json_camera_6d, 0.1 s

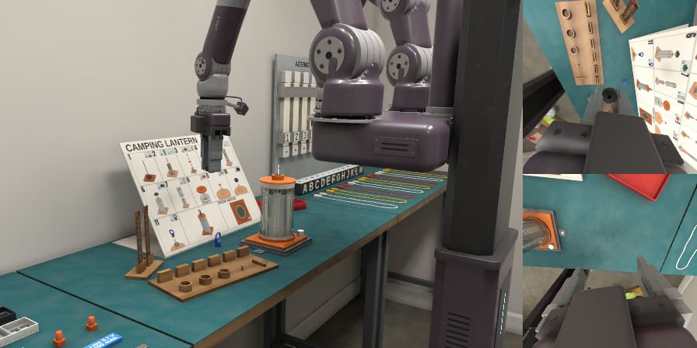R 193 -63 1427, -1 98 17, 33 -16 93, 94. L -116 -19 1107, -3 98 18, -52 -17 84, 27. Base. Camera 407, 2 -98 -18
{"right": {"position": [0.193, -0.063, 1.427], "rotation": [-0.945, -0.068, 0.321, 0.328, -0.160, 0.931], "gripper": 0.094}, "left": {"position": [-0.116, -0.019, 1.107], "rotation": [-0.854, 0.063, -0.517, -0.520, -0.168, 0.838], "gripper": 0.027}, "base": [0.000, 0.000, 0.000]}

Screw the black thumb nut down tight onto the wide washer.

{"right": {"position": [0.193, -0.063, 1.427], "rotation": [-0.945, -0.069, 0.321, 0.328, -0.160, 0.931], "gripper": 0.094}, "left": {"position": [-0.064, -0.037, 1.140], "rotation": [-0.678, 0.116, -0.726, -0.735, -0.142, 0.663], "gripper": 0.017}, "base": [0.000, 0.000, 0.000]}
